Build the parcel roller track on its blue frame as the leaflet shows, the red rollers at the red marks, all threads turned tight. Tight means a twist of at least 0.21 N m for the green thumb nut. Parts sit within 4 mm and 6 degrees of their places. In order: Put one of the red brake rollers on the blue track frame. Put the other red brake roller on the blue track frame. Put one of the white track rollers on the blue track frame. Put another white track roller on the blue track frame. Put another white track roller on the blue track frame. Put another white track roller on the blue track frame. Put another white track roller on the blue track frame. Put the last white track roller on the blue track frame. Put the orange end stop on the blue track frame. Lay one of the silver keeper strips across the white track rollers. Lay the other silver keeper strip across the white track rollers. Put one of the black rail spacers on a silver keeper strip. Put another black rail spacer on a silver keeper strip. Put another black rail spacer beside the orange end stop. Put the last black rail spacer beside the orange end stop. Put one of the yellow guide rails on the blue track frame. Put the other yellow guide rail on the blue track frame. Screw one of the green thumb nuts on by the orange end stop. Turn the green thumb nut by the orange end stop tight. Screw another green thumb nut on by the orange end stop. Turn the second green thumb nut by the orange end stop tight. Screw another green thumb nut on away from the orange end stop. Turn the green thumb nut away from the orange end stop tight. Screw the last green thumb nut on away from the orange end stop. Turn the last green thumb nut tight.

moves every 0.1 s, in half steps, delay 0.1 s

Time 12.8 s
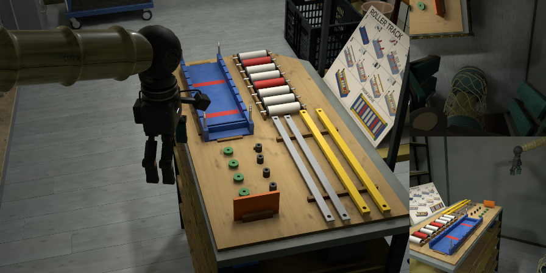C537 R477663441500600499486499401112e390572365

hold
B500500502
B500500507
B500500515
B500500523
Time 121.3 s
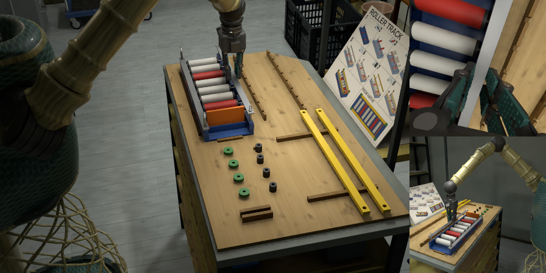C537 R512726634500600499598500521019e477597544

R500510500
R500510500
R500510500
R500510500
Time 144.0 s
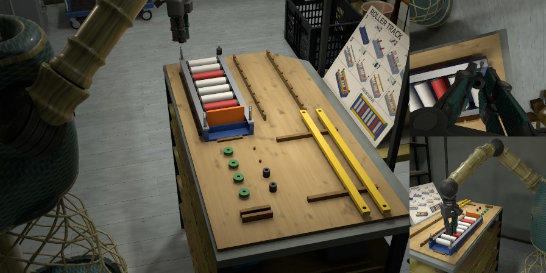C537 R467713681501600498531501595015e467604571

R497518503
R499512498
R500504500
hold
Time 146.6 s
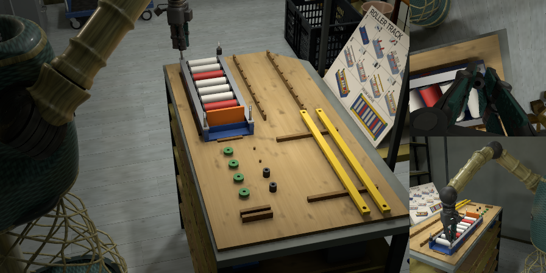C537 R466722682501600499531501595015e467608575

R501506497
hold
R503502501
R501502504
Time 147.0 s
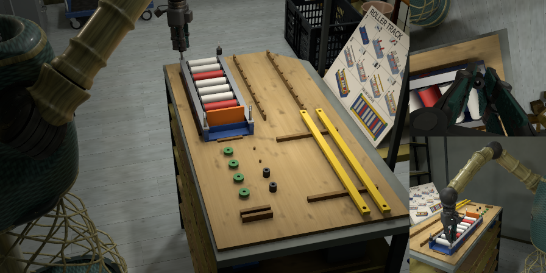C537 R466722682501600499531501595015e467609576

R499502503
R498504501
hold
R500506500
R500512500
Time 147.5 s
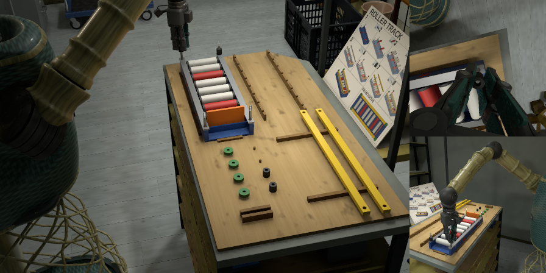C537 R466722682501600499531501595015e467608576

R500516500
R500500500
hold
hold
hold
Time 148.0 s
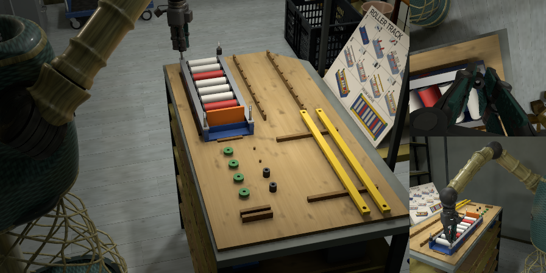C537 R466722682501600499531501595015e467608576

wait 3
R502500499
R504502499
R503502501
hold
R501502502
R499502503
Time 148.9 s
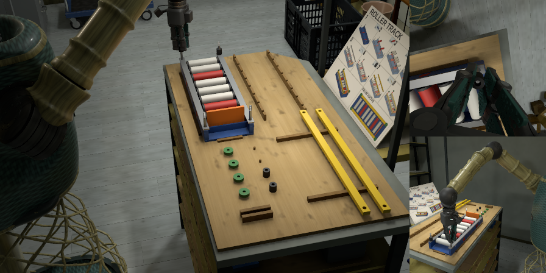C537 R466722682501600499531501595015e467609576

hold
R498502501
R499502498
hold
R501502497
hold
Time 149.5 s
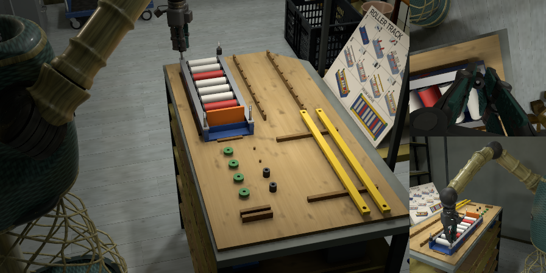C537 R466723682501600499531501595015e467608576

R502500499
R501502502
hold
hold
hold
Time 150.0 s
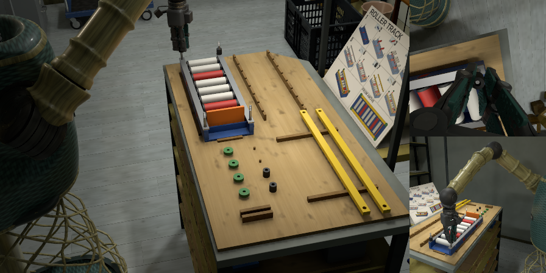C537 R466723682501600499531501595015e467609576

hold
R500498500
R500496500
R501496497
hold
R502500499
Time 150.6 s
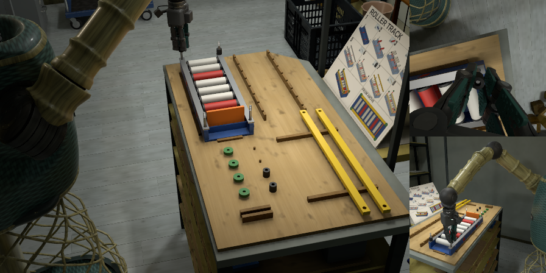C537 R466723682500600499531501595015e467608575

R503502503
R501502502
R498502501
hold
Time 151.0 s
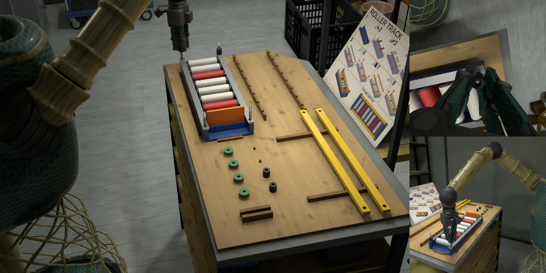C537 R466723682501600499531501595015e467609576

R502502499
R502506499
R502508499
R500510500
